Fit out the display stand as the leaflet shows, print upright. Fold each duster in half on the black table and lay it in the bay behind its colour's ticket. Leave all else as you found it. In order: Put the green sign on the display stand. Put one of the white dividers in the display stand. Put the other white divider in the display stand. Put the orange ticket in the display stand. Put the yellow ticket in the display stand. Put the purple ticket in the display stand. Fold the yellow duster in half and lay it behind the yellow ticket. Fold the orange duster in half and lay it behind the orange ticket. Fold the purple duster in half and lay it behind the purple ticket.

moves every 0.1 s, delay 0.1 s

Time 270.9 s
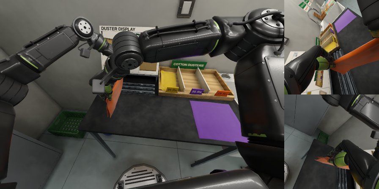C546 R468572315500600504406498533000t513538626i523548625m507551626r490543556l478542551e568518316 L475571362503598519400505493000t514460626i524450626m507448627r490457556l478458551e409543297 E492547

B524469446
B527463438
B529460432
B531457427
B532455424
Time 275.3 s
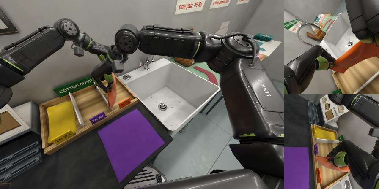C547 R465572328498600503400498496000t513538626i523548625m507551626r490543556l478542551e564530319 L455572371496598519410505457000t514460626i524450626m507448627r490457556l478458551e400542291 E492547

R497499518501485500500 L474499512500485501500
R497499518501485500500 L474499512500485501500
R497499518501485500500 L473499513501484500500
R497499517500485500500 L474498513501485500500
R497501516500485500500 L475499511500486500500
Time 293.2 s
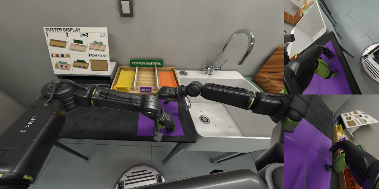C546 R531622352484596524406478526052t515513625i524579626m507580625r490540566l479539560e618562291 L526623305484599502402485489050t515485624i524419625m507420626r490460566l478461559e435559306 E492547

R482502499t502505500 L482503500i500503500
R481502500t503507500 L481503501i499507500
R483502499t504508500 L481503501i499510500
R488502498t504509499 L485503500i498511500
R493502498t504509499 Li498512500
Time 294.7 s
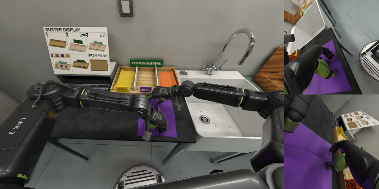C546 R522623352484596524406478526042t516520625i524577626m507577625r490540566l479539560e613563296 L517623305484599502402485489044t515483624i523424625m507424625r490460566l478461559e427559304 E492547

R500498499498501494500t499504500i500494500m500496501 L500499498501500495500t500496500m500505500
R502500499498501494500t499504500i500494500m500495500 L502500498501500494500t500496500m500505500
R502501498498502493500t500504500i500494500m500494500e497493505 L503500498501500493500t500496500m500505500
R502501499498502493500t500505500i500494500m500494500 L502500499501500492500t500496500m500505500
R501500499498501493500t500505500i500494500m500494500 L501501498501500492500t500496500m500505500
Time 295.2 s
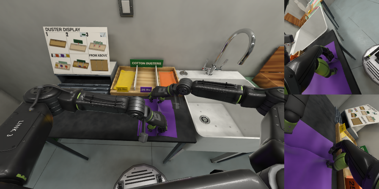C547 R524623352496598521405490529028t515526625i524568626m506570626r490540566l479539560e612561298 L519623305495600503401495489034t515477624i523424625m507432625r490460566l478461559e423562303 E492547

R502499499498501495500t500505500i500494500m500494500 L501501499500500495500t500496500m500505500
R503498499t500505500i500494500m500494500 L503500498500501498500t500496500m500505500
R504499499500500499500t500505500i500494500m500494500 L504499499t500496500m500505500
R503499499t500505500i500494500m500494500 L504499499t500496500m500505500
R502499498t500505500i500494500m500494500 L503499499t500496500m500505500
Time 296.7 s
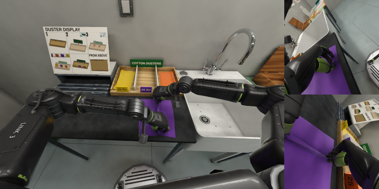C547 R527623352502598519405496530000t515538626i524549625m506550626r490540563l479539557e611559299 L522624305501600504401501490011t515464625i523424625m507451626r490460566l478461559e423565302 E492547

Rl500500498 Lt501490497i500503500m498506497r500500499
Rr500500497l500500498 Lt501483494i500507499m498510495r500500497l501500497
R500499498r500500497l500500498 Lt502480493i500509499m498511494
Rl500501498 Lr500500497
Rr499501498l500501498 Lr500500497l501500498
Ll500500498
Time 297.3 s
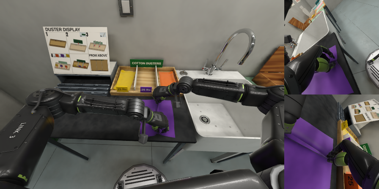C547 R527623352502598519405496530000t515538626i524549625m506550626r491540559l479539553e612559298 L522624305501600504401501490000t517455623i523432624m502452626r490460563l479460557e423565302 E492547

R499499499r500501498l500501499 Lr500500497l500500498
R499497499r500501499l500501499 L500497498l500500498e501496501
R501491499 L502491499r500499497l500499498e502492502
R503484499r500501499l500501499 L504484499l500499498e504489503
R503480499r500501499 L505480500l500499498
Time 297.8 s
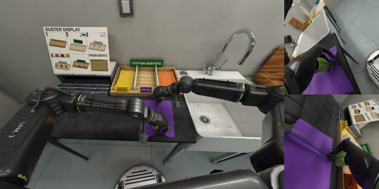C547 R527622351502598519405496530000t515538626i524549625m506550626r490541557l478541551e612559298 L522622305501600504401501490000t517454623i523432625m502452626r490460559l479460553e423564302 E492547

R503479499r500501499 L505479500r499499499
R503481499 L505480500l500499499
R503484499 L504484500r500499499
R501490499 L502490499r500499499
Lr500498499
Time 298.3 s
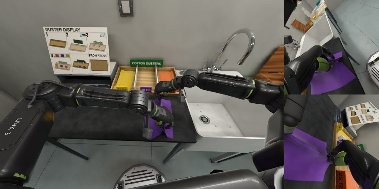C547 R529613351502598519405496530000t515538626i524549625m506550626r490543556l478542551e614555296 L525613306501600504401501490000t518451621i523432624m503454625r490459557l478458551e426558304 E492547

hold
hold
R498506499 L498506499
R497513499 L497513499
R497517499 L497516499
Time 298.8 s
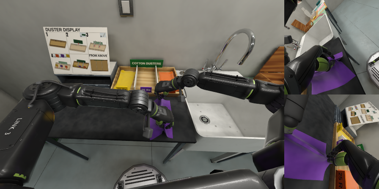C547 R529614351502598519405496530000t515538626i524549625m506550626r490543556l478542551e614555296 L525614306501600504401501490000t518451621i523432624m503454625r490457556l478458551e426558304 E492547

R497516499 L497516499
R497513499 L497514499
R497511499 L496511499
R497510499 L496509499
R497509499 L497509499
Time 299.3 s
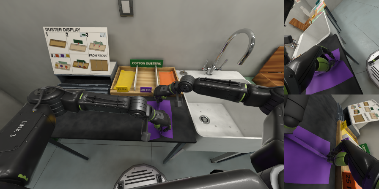C547 R528622351502598519405496530000t515538626i524549625m506550626r490543556l478542551e613559297 L524622306501600504401501490000t518450621i523432624m503454625r490457556l478458551e425563303 E492547

R497505499 L498506499
hold
hold
hold
Rt502519493i498493497m499493495r500500501l500500501 Lt498497498i499500500m503505497r500500501
Rt501502498i501510502m500507499r500500503l501499503 Lt497512502i500496501m503491501r500501502l501502502
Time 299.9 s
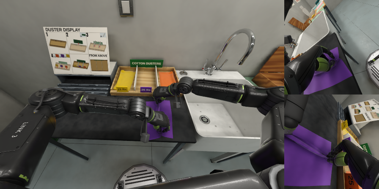C546 R527624352502598519405496530000t515538626i524549625m506550627r490543556l478542551e612560298 L523624306501600504401501490000t518451621i523432624m503455625r490457556l478458551e424565303 E492547

Rt500483499i501522502m500520499r500498508l501498506 Lt496529504i500491501m503473502r500501505l500501504
Rt500476499i500529501m500522500r500498505l501498507 Lt494534503i501490500m500471501r500502505l500502505
Rt500474499i499526498m500522500r500499503 Lt497528501m500476499
Rt500487499i498520496m500512499r500500502l500499503 Lt499520499i500497500m500488499r500500502l500500502
Rt500497500i499506499m500506500 Lt499514499r500500502l501500502
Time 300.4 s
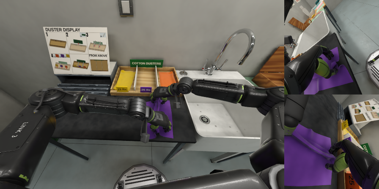C547 R527624351502598519405496530048t515515624i524578626m506577626r490541563l479540558e612560298 L523624306501600503401501490046t515483624i524421625m506423625r490459562l478461556e424565302 E492547

Rt500501500i500499500m500501500r500500502 Lm500499500r500500502
Rr500500502 Lt499500500r500500502l501500502
Lt501494501r500500502l500500502
Lt501493501
Lt501495501r500501501
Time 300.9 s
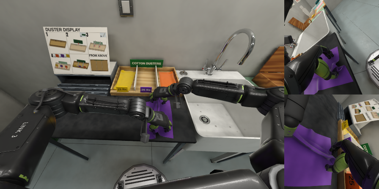C547 R527624351502598519405496530050t515514624i524580625m506579625r490540566l479539559e612560298 L523624306501600504401501490054t515490624i523421625m506421625r490459565l479461559e424565302 E492547

Lt500497500r500501501
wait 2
R499498499 L499498499
R499496499 L499496499
R499494499 L499494499
R500489499 L499489499
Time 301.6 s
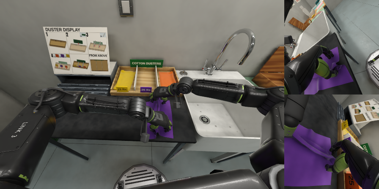C547 R527624351502598519405496530050t515514624i524580625m506579625r490540566l479539559e612560298 L523623306501600504401501490050t515486624i523421625m506421625r490460566l478461560e424565302 E492547

R500482499e501491500 L499483499
R499478499e501490500 L499479499
R500478499e502491499 L497479500
R502482499 L489483504
R506488498 L476488511e479488494
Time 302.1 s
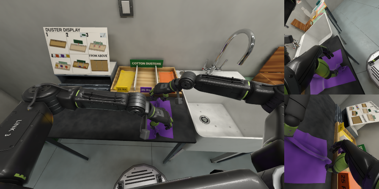C547 R528615351502598519405496530050t515514624i524580625m506579625r490540566l479539559e613556297 L523615306501600504401501490050t515486624i523421625m506421625r490460566l478461560e423560303 E492547

R509492498 L464491517
R512493498 L456493521
R513493499 L452493524
R513494498 L452494524
R512495498 L459495520
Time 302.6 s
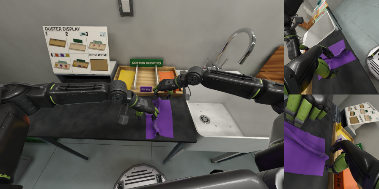C547 R533610351502598519405496530050t515514624i524580625m506579625r490540566l479539559e617554294 L504609316501600504401502490050t515486624i523421625m506421625r490460566l478461560e406555296 E492547

R509495498 L469496515
R505497499e503495497 L481497509
L492499503
hold
hold
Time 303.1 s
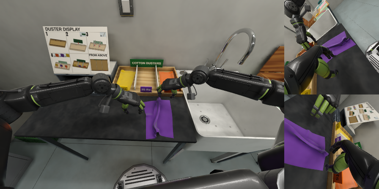C546 R538608351502598519405496530050t515514624i524580625m506579625r490540566l479539559e619553291 L489608323501600504400502490050t515486624i523421625m506421625r490460566l478461560e397556289 E492547

hold
L499499499
B499500499
B491503489
B479508472
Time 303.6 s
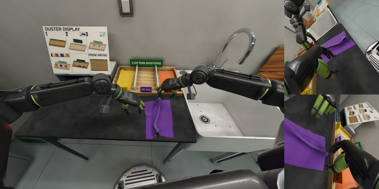C547 R537609351502598518405496530050t515514624i524580625m506579625r490540566l479539559e619553291 L489608323501600503400502490050t515486624i523421625m506421625r490460566l478461560e397556289 E492547

B467512456
L499496493 B462514450
B464513454
R499499500 B475509468
B489504486
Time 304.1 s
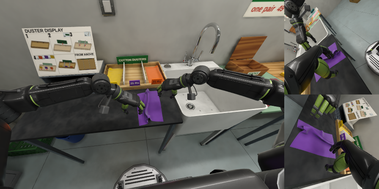C546 R537607351502598520405495530050t515514624i524580625m506579625r490540566l479539559e618553296 L489607323501600504400501490050t515486624i523421625m506421625r490460566l478461560e396556292 E492547

hold
hold
hold
hold
hold
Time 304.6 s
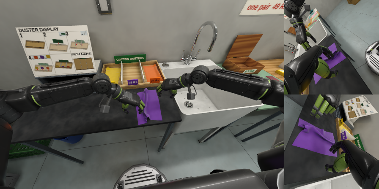C547 R538609350502598518405496530050t515514624i524580625m506579625r490540566l479539559e619553290 L489608323501600503401501490050t515486624i523421625m506421625r490460566l478461560e397556288 E492547

hold
hold
hold
hold
R498502488500498498500 L501503501500497502500
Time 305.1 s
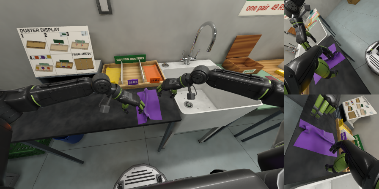C547 R538608351502598519405496530050t515514624i524580625m506579625r490540566l479539559e619553291 L489608323501600503401502490050t515486624i523421625m506421625r490460566l478461560e397556289 E492547

R495506476500495496500 L503506502500494503500
R493510466499492495500 L505510505499491505500
R493512462498491494500 L506513507499489506500
R494511467499493495500 L505511506499491505500
R495508475499495496500 L504507503500493503500
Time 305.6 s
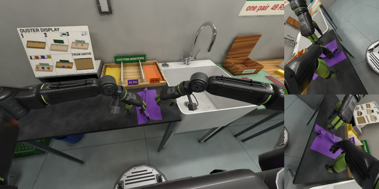C546 R535613336507598518402504519050t515514624i524580625m506579625r490540566l479539559e620553289 L492614326493600501403493476050t515486624i523421625m506421625r490460566l478461560e402555293 E492547

R497503486499497498500 L501504501
hold
L499499499500500500500
hold
R499500499 L499500499
R499508497 L496507498
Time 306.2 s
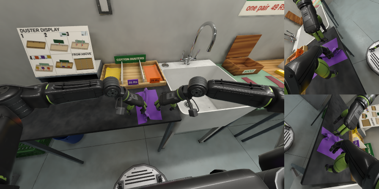C547 R534615332509598517401506515050t515514624i524580625m506579625r490540566l479539559e620554289 L492615327491600501404491472050t515486624i523421625m506421625r490460566l478461560e404555294 E492547

R499515495 L493515496
R499514496 L494515496
R499511497 L497511497
R500508498 L498509498
R503506499 L497506500
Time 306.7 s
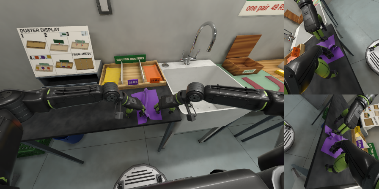C547 R534622330509598517401506515050t515514624i524580625m506579625r490540566l479539559e620556289 L490622326491600501404491472050t515486624i523421625m506421625r490460566l478461560e403559293 E492547

R509503500 L492503501
R513500501 L487501501
R517500502500500499500 L484501502e491496494
R517500502i500497500 L484502502i499504500
R517500502 L483502502i499505500
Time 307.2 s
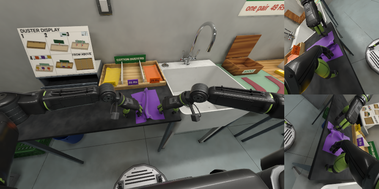C546 R541623331509598517401506515051t515514624i524582625m506579625r490540566l479539559e622557285 L486623327492600501404492472052t515486624i524417625m506421625r490460566l478461560e400559291 E492547

R517500501 L483502501i499506500
R518500501i500496501 L483501501i499507500
R516499501i500495501 L485500501i499508500
R510490500 L489491501i499508500
R503481500i499495500 L495482501
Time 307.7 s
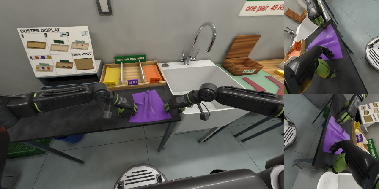C546 R549623332509598517401507515050t515514624i524579626m506579625r490540566l479539559e626556279 L478623328491600501404492472049t515486624i524421626m506421625r490460566l478461560e395559288 E492547

R496479505i500500499 L500479505i500500499
R492483513i500502499e494493514 L501484511i501497500
R487491527 L503491525i501496500
R481496539i500502500 L504497538
R478499545 L505499544e525502518
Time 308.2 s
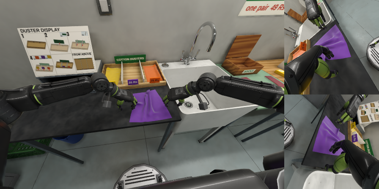C546 R546615341509598517401507515050t515514624i524579625m506579625r490540566l479539559e624553284 L479615336491600501404491472049t515486624i524422625m506421625r490460566l478461560e397556290 E492547

R478499546 L505499544e527500518
R479498544 L505498542
R480498539 L504498539
R484498531 L503498530
R489498521 L502499520
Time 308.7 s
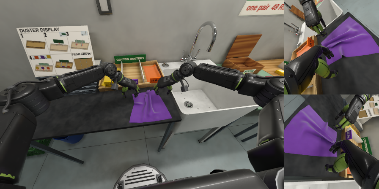C547 R535615364509598516401507515050t515514624i524579625m506579625r490540566l479539559e608554302 L482615359491600500404491472049t515486624i524421625m506421625r490460566l478461560e412557298 E492547

R493498510 L501499510
R497498502
hold
R500499499
R500501499 L499501499
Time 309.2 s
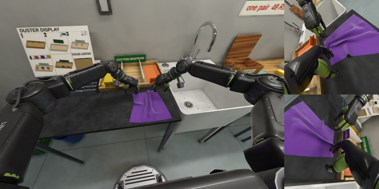C547 R533615369509598517401507515050t515514624i524579625m506579625r490540566l479539559e603555306 L482615363491600500404491472049t515486624i524421625m506421625r490460566l478461560e417558300 E492547

R500508500 L499508500
R500515501 L499516499
R500516501 L499516499
R500512499 L499512499
R502507499 L498507500
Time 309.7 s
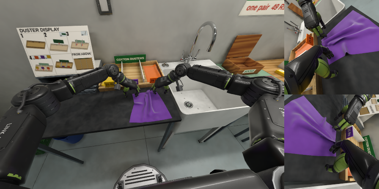C547 R533621369509598517401507515050t515514624i524579625m506579625r490540566l479539559e603558306 L482621363491600500404491472049t515486624i524421625m506421625r490460566l478461560e417562300 E492547

R505504499e500500500 L495504501
R510501500e503498498 L491502504
R515500501 L486501507i499500500
R517500501 L484501509
R517499501i500498500 L484501509
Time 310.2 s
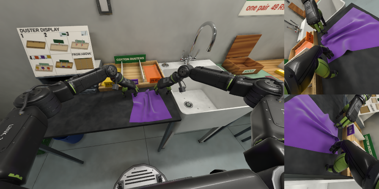C546 R538623370509598517401506515051t515514624i524581625m506579625r490540566l479539559e604558305 L478623366491600500404492472051t515486624i525419625m506421625r490460566l478461560e417563300 E492547

R513496501 L487497507i499503500
R510490501 L489491505e501492502
R504482499 L494483501i499503500
R498477495 L499478495i500500501
R488480485 L506480484i500499500
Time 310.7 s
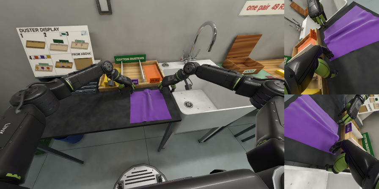C547 R544618370509598517401507515050t515514624i524579625m506579625r490540566l479539559e608557302 L474618368491600500404491472049t515486624i523422625m506421625r490460566l478461560e417561300 E492547

R479486476 L511486472
R472490468 L514490463
R469491465e500491500 L516491460e483489492
R475493471 L513493466
R482495479 L509494476
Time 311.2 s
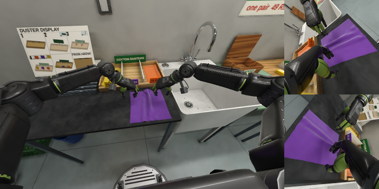C547 R532612356510598517401507515050t515514624i524579625m506579625r490540566l479539559e609553301 L481612352491600501404491472050t515486624i523421625m506421625r490460566l478461560e409556297 E492547

R490497489 L505497487
hold
hold
hold
R498500508501499502500 L502499488500500499500
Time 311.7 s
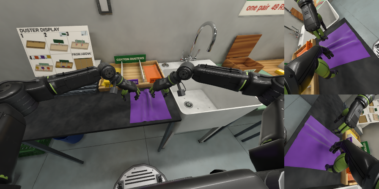C547 R528611353510598517401507515050t515514624i524579625m506579625r490540566l479539559e609552301 L483611348491600501404491472050t515486624i523421625m506421625r490460566l478461560e406554296 E492547

R495500519501499504500 L505500475501500497500
R492500529501498505500 L508502463502499495500
R489501534501498507500 L512502457502499494500
R484502531501498509500 L523502462500500498500e501496501
R478502522502497510500 L535503473499500502500
